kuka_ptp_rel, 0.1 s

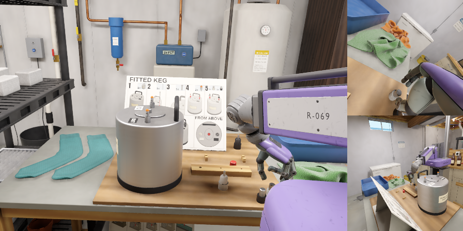R joints -23 74 18 -31 -95 125, 488 77 76, 0 0 -100, -15 -99 0, 36, tips 15 22 122, 23 74 123, 6 73 123, -9 31 78, -19 32 71. Torso joints 712. Base. Camera -218 324 490, 94 7 -32, 8 -100 3

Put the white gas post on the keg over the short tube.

PTP_REL {A1 0.02, A2 -0.44, A3 1.1, A4 0.01, A5 0.39, A6 0.21}
GRIP(36.6)
